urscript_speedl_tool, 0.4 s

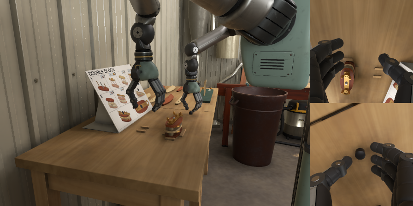R 199 324 1178, 3 100 -3, 83 -4 -56, 31, tips 0 -25 145, 23 24 146, 0 24 146, -23 24 146. L -32 188 729, 3 100 -1, -94 3 33, 60, tips 0 39 145, 23 -38 147, 0 -38 146, -23 -38 147. Base. Camera 361, 0 24 97, 100 0 0

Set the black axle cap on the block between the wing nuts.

speedl(in_tool([-0.001, -0.005, 0.041, 0.00, 0.00, 0.00]), a=5) # right
rq_move(195) # right
set_thumb([0.000, -0.007, 0.002]) # right
set_index([0.000, 0.000, 0.000]) # right
set_middle([0.000, -0.002, 0.001]) # right
set_ring([0.000, -0.001, 0.002]) # right
speedl(in_tool([0.000, -0.001, 0.001, 0.00, 0.00, 0.00]), a=5) # left
rq_move(133) # left
set_thumb([0.000, 0.000, 0.000]) # left
set_index([0.000, 0.000, 0.000]) # left
set_middle([0.000, 0.000, 0.000]) # left
set_ring([0.000, 0.000, 0.000]) # left
set_base([0.000, 0.000, 0.000])
